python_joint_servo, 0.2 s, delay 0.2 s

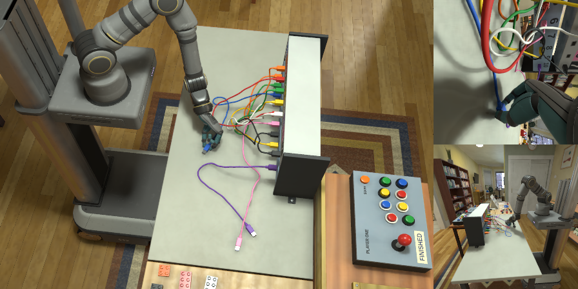R joints -29 51 -16 126 85 -38 -56, 377 -81 11, -24 -57 -79, 92 -40 0, 3, tips 12 28 104, 13 51 105, 6 37 60. Torso joints 583. Base. Camera 491 -824 1262, -6 51 -86, 99 12 0
arm.servo_j([-0.506, 0.897, -0.273, 2.199, 1.479, -0.668, -0.979])
arm.gripper.move(0.003)
arm.move_thumb(0.012, 0.028, 0.104)
arm.move_index(0.013, 0.051, 0.105)
arm.move_middle(0.006, 0.037, 0.060)
torso.move(0.583)
base.move(0.000, 0.000, 0.000)

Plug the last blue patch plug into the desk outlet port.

arm.servo_j([-0.511, 0.780, -0.288, 2.256, 1.520, -0.673, -1.070])
arm.gripper.move(0.000)
arm.move_thumb(0.013, 0.033, 0.103)
arm.move_index(0.014, 0.046, 0.104)
arm.move_middle(0.005, 0.037, 0.056)
